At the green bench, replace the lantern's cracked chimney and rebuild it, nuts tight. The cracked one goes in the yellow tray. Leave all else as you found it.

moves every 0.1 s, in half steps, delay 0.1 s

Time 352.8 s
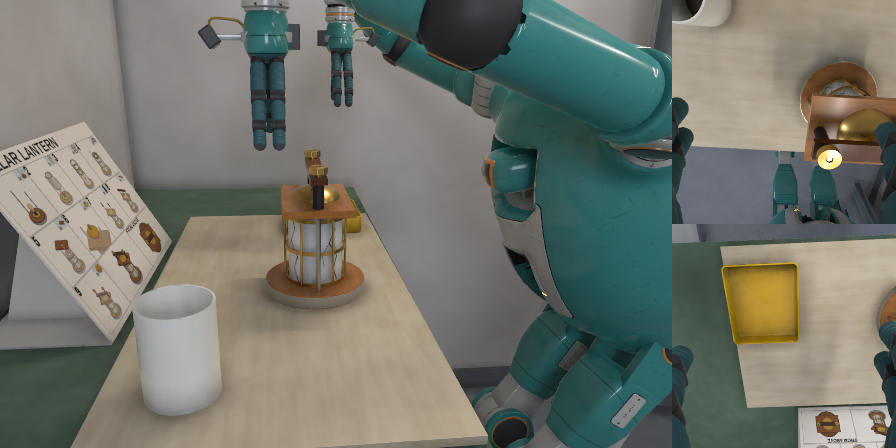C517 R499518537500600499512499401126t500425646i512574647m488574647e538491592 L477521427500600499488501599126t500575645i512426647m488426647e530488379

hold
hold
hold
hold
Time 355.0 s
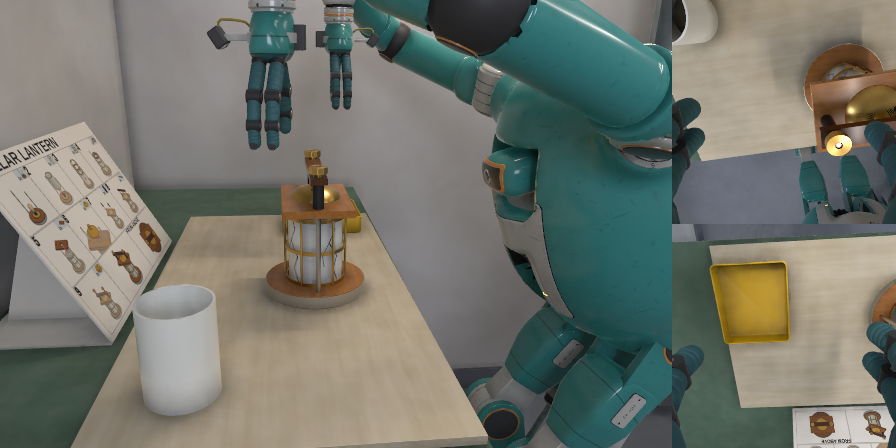C517 R498519524501600500511500401108t500436646i512562647m488562647e531488585 L480521429500600499528501596109t500564646i512438647m488438647e532483378

R483514395500504502500t500506500i500489500m500489500e456460432 L523506523502606500500t500493500i500511500m500511500e501504496
R481514397500504502500t500506500i500489500m500489500e457466426 L523508523500606500500t500494500i500511500m500511500e494512497
R481512397498504500500t500506500i500488500m500488500e460470422 L523506523500606500500t500494500i500511500m500511500e496508499
R481514395498504500500t500507500i500489500m500489500e462474417 L523506525500610500500t500494500i500511500m500511500e500494500
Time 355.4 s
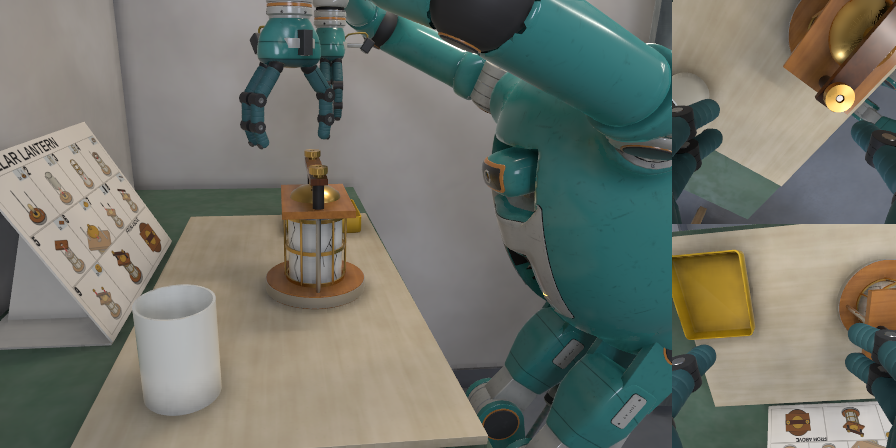C517 R493522499501600500507500400085t500445646i512547647m488547647e521480569 L486523434500600500592500538086t500555646i512452647m488452647e532484378

R481514395t500508500i500489500m500489500e463484413 L523508525500610500500t500493500i500511500m500511500e500496502
R483512399500504502500t500508500i500488500m500488500 L523506523500608500500t500492500i500511500m500511500e496506503
R486512418t500509500i500488500m500488500 L523506523500606500500t500491500i500512500m500512500e494514501
R490508438498502502500t500509500i500488500m500488500 L523506523500604500500t500491500i500512500m500512500e491514505
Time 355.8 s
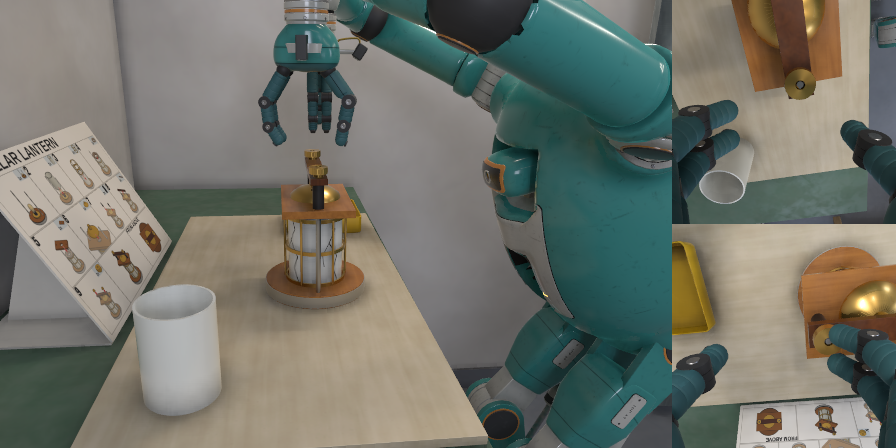C517 R490525479500600501505501400062t500455646i512534647m488534647e514478550 L491524439499600500591500459063t500546646i512465647m488465647e531485378

R494504469t500509500i500495500m500495500 L520506521500588498500t500491500i500505500m500505500e493510505
R497502492t500511500i500495500m500495500 L514504516500566498500t500491500i500506500m500506500
Rt500512500 L507502509500536500500t500489500
Rt500504499i500495499m500495499 L502502502500512500500t500499499i500502499m500502499
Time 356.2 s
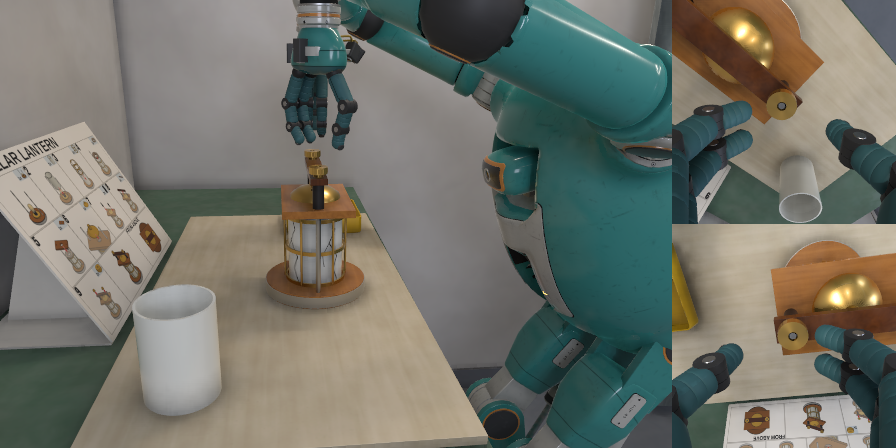C517 R489525477500600500505500400045t500466646i512528647m488528647e513478547 L493525442500600500568500427047t500536646i512471647m488471647e530486379

Rt500517495i500485496m500485496 Lt500488497i500510497m500510497
Rt500504499i500497499m500497499 Lt500496500i500501500m500501500
Rt500516497i500491498m500491498 Lt500496501
R500502500t500496502i500508502m500508502 Lt500499501
